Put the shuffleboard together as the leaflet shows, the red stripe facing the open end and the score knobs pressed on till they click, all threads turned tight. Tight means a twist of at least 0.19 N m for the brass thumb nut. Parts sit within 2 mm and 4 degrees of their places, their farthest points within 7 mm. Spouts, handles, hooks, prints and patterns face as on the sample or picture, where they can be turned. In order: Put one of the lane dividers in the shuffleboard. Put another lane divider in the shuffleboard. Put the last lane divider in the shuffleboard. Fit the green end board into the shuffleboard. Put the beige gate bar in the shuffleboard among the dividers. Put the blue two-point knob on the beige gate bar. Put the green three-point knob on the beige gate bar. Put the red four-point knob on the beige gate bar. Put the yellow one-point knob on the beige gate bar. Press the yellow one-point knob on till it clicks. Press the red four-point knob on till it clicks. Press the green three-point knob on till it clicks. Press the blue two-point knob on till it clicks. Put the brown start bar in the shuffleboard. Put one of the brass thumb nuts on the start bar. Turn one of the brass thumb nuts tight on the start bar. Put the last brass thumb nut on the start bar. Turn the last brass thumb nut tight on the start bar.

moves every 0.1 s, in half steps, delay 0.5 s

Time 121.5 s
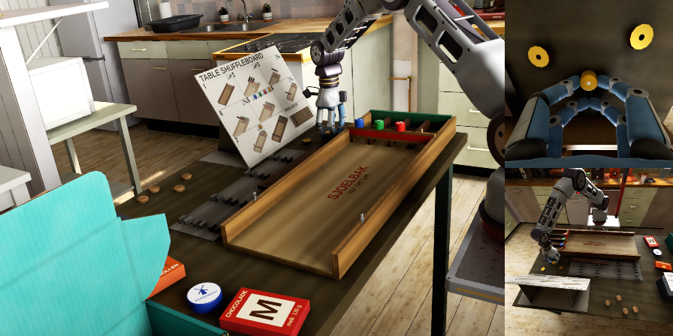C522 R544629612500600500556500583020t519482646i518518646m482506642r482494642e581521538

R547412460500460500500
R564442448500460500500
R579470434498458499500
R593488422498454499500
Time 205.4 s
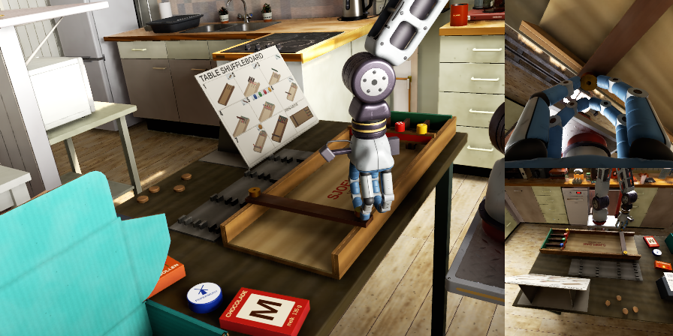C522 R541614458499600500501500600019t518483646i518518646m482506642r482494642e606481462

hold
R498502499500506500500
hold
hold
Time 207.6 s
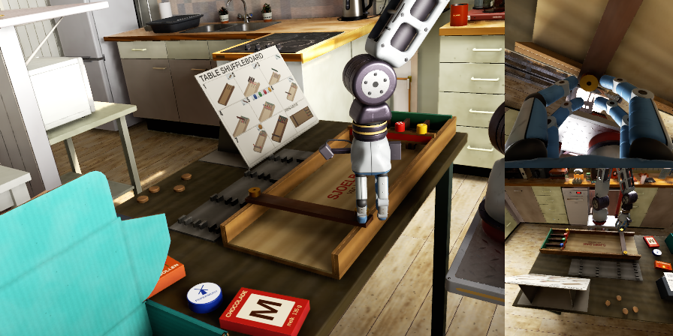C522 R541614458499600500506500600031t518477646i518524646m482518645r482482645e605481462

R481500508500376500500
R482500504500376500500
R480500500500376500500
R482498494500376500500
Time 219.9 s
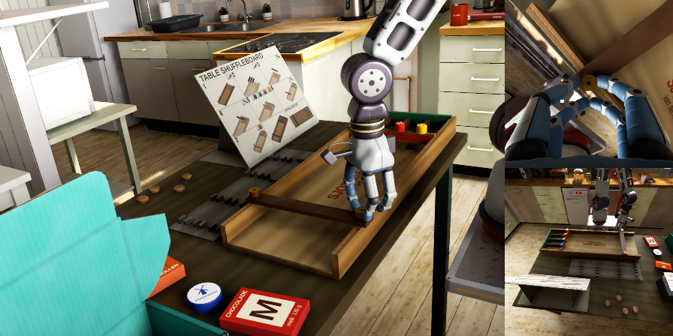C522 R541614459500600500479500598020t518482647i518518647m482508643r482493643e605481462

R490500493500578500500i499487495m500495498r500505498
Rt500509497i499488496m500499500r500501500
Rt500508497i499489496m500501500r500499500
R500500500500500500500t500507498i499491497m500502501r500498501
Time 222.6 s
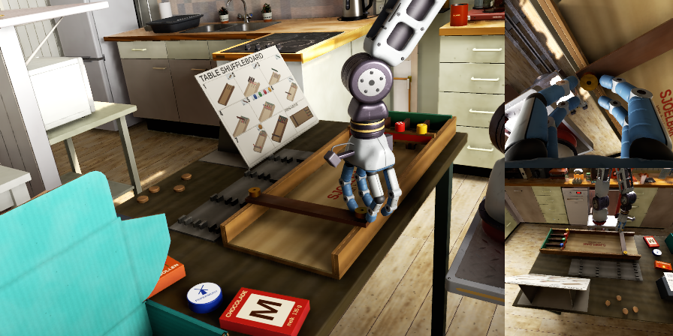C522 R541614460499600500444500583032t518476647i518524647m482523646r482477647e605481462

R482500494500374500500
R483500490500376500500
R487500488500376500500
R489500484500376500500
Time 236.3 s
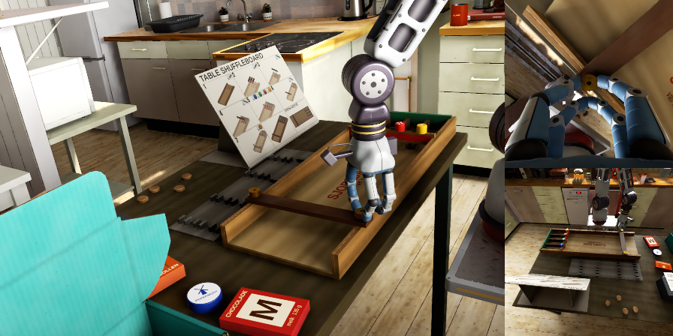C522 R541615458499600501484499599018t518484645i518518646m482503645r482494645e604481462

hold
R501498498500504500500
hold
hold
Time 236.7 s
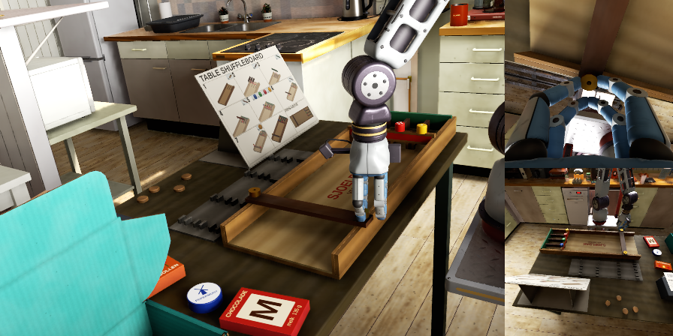C522 R541615456500600500534500594018t517484645i518518646m482503645r482494645e604481462

R503500500500498500500t501517492i499474488m500476485r500524486
R502498501500494500500t500499500i500499500m500499500r500501500
R502498501500494500500i500500501m500501500r500499500
R502500501500494500500i500500499
R501500498t500500499i500500499m500500499r500500499
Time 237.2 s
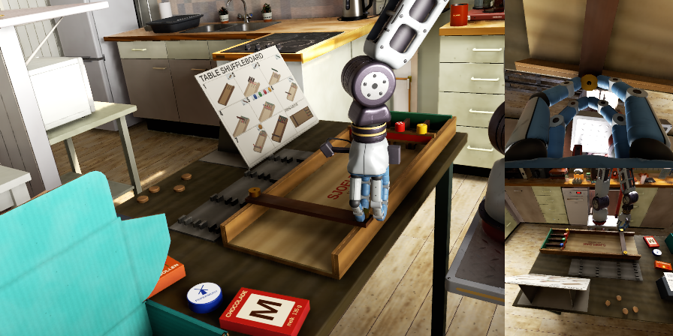C522 R541615456499600500541500591018t517484645i518518646m482503645r482494645e604481461

hold
R500498500t500496500i500504500m500504500r500496500
R502496501t501491501i500508500m500512500r500488500
R500486500t501488501i500512500m500519501r500482501
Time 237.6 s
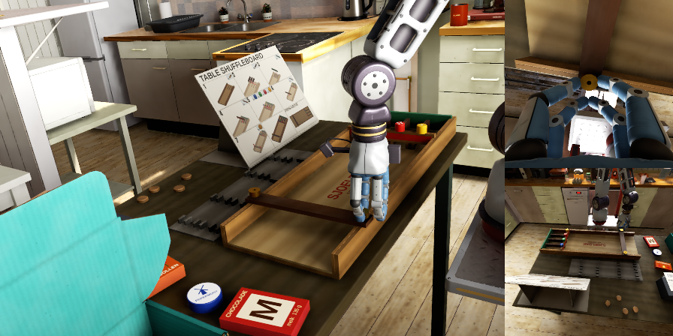C522 R541614456499600500538500593022t517482646i518520647m482505646r482492646e604481461

R500474500t501487501i500512500m500522501r500481501
R500452500t501487501i500511501m500519501r500483501
R500432500t501488500i500510500m500516500r500486500
R500412500t500489500i500511500m500513500r500487500
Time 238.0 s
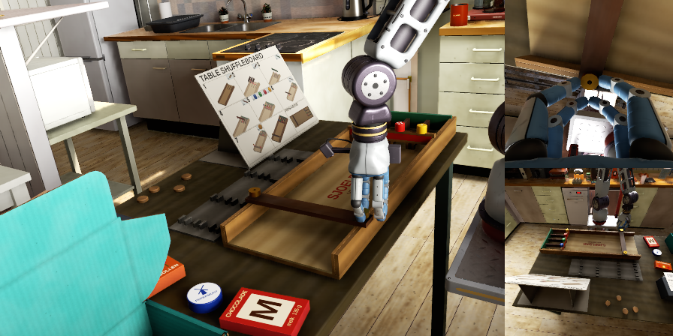C522 R541614456499600500536500593025t517481645i518522646m482507646r482491645e604481461

R499406502t500489500i500511500m500512500r500488500
R500410500t500489500i500512500m500512500r500488500
R500422500t500489500i500511500m500512500r500489500
R500444500t500489500i500511500m500512500r500489500
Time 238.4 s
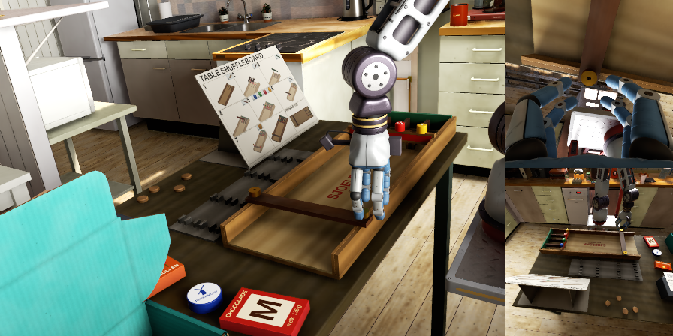C522 R541609456499600500536500593054t518465647i518535647m482529647r482470647e609481462

R500464500t500489500i500511500m500511500r500489500
R500484500t500488500i500511500m500511500r500488500
Rt500489500i500511500m500511500r500488500
Rt500491500i500511500m500511500r500489500
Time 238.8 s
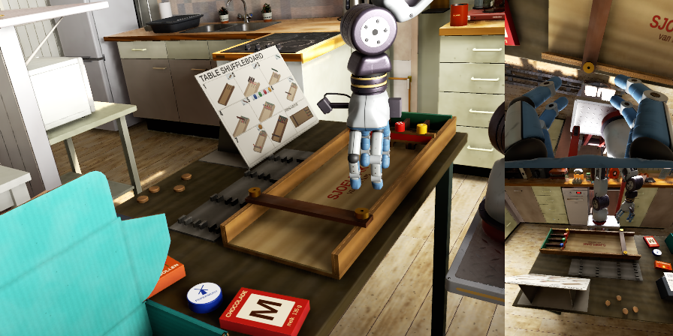C522 R541591456499600500536500593082t518450647i518548647m482545647r482455647e623480463

Ri500508499m500511499r500489499
hold
Ri500501500
Rr500499500
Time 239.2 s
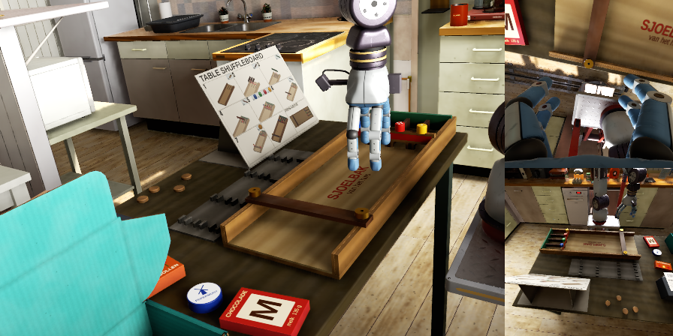C522 R541583456499600500536500593111t518435647i518562647m482559647r482441647e627481463

hold
hold
hold
hold
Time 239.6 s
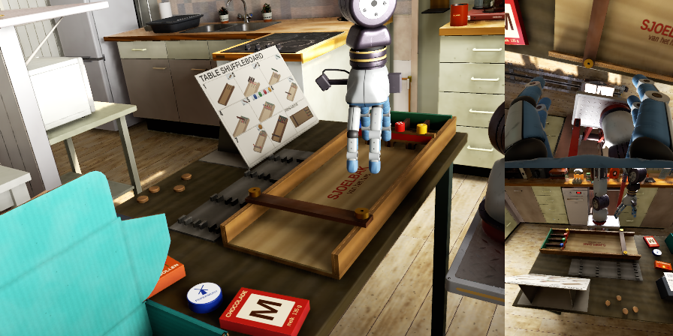C522 R541583456499600500536500593126t518426647i518574646m482573647r482427646e627481463

hold
hold
hold
hold
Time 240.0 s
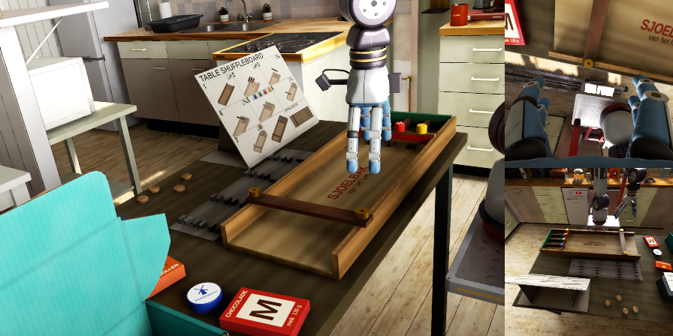C522 R541583456499600500536500593126t518426647i518574647m482574646r482426646e627481463

hold
hold
hold
hold
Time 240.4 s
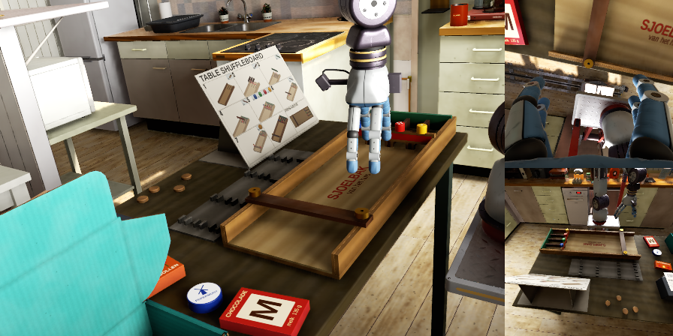C522 R541583456499600500536500593126t518426647i518574647m482574646r482426646e627481463

done
